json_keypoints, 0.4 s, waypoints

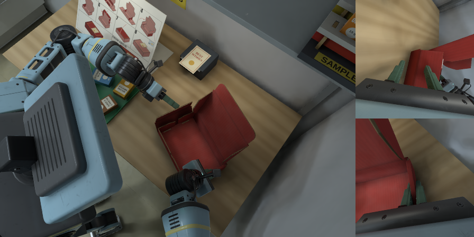R 579 -178 35, 60 1 -80, 2 -100 0, 9. L 566 111 81, 51 -60 -61, 3 -70 71, 52. Base. Camera 379 -268 1003, 18 32 -93, 90 -43 3
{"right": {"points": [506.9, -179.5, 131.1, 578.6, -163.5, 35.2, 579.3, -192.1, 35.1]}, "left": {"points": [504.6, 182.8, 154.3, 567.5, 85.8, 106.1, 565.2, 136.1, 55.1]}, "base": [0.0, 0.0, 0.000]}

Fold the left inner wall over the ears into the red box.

{"right": {"points": [507.3, -179.4, 130.3, 578.8, -167.2, 34.1, 579.3, -187.2, 34.0]}, "left": {"points": [507.0, 134.7, 153.6, 569.5, 37.5, 106.4, 568.1, 84.7, 57.0]}}
